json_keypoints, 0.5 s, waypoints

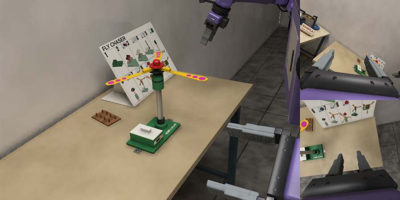R 417 -332 274, 39 -9 -92, -24 -97 0, 42. L 251 484 349, 97 -22 -7, -17 -89 43, 94. Base. Camera 220 872 670, 32 -82 -48, -94 -32 -8
{"right": {"points": [370.4, -320.8, 383.6, 424.9, -302.0, 273.9, 409.9, -362.1, 273.6]}, "left": {"points": [133.9, 510.1, 357.3, 240.9, 433.1, 373.5, 260.3, 534.0, 324.3]}, "base": [0.0, 0.0, 0.000]}

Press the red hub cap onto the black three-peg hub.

{"done": true}
